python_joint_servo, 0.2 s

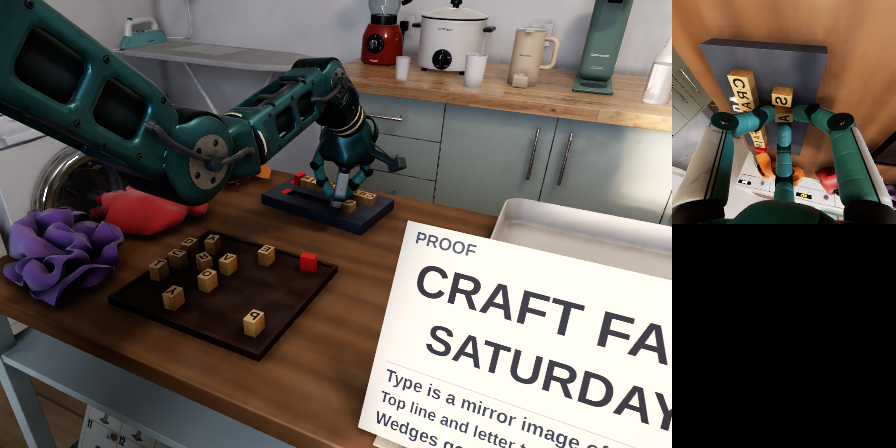R joints 3 41 61 -8 -58 -140, 702 -6 48, 21 27 -94, -83 56 -3, 19, tips 0 -20 152, 17 10 152, -12 7 150. Torso joints 689. Base. Camera 1 -355 406, 79 39 -47, 45 -89 2
arm.servo_j([0.053, 0.721, 1.067, -0.142, -1.006, -2.451])
arm.gripper.move(0.019)
arm.move_thumb(0.000, -0.020, 0.152)
arm.move_index(0.017, 0.010, 0.152)
arm.move_middle(-0.012, 0.007, 0.150)
torso.move(0.689)
base.move(0.000, 0.000, 0.000)

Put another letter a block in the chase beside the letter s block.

arm.servo_j([0.054, 0.796, 0.936, -0.136, -1.024, -2.454])
arm.gripper.move(0.004)
arm.move_thumb(0.000, -0.015, 0.150)
arm.move_index(0.011, 0.007, 0.150)
